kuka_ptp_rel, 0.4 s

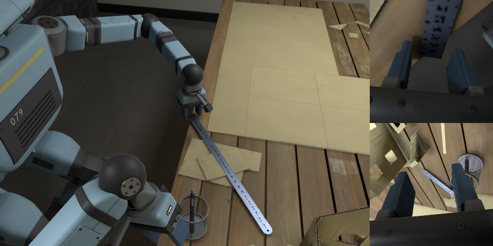R joints 74 49 -51 108 -114 103 148, 624 -325 245, 42 -3 -91, -89 20 -42, 50. L joints 71 51 -79 107 -102 90 -1, 564 280 24, 0 0 -100, -83 -56 0, 46. Torso joints 128. Camera 710 -612 823, -14 71 -69, 98 19 0

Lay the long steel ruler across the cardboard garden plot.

L: PTP_REL {A1 3.42, A2 1.30, A3 2.35, A4 2.95, A5 0.44, A6 2.55, A7 1.14}
L: GRIP(72.8)
